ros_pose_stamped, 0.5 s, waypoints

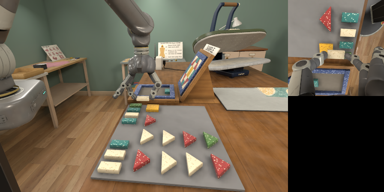R 554 47 80, -1 -1 -100, -91 42 0, 52, tips 0 -38 176, 30 117 164, 0 37 178, -30 111 167. Base. Camera 365 -609 340, 26 89 -36, 95 -30 -4
pose: {position: {x: 0.5545, y: 0.0472, z: 0.0799}, orientation: {x: 0.539, y: -0.842, z: 0.001, w: 0.005}}
gripper: {position: 0.0519}
thumb: {thumb_x: 0.0000, thumb_y: -0.0385, thumb_z: 0.1756}
index: {index_x: 0.0303, index_y: 0.1166, index_z: 0.1640}
middle: {middle_x: 0.0000, middle_y: 0.0367, middle_z: 0.1777}
ring: {ring_x: -0.0303, ring_y: 0.1112, ring_z: 0.1674}
base: {forward: 0.0000, left: 0.0000, turn_left: 0.000}

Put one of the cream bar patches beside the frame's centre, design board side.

pose: {position: {x: 0.6273, y: 0.1475, z: 0.0709}, orientation: {x: 0.540, y: -0.842, z: 0.000, w: -0.001}}
gripper: {position: 0.0373}
thumb: {thumb_x: 0.0000, thumb_y: -0.0360, thumb_z: 0.1750}
index: {index_x: 0.0303, index_y: 0.1174, index_z: 0.1634}
middle: {middle_x: 0.0000, middle_y: 0.0329, middle_z: 0.1769}
ring: {ring_x: -0.0303, ring_y: 0.1119, ring_z: 0.1672}
base: {forward: 0.0002, left: 0.0000, turn_left: 0.000}
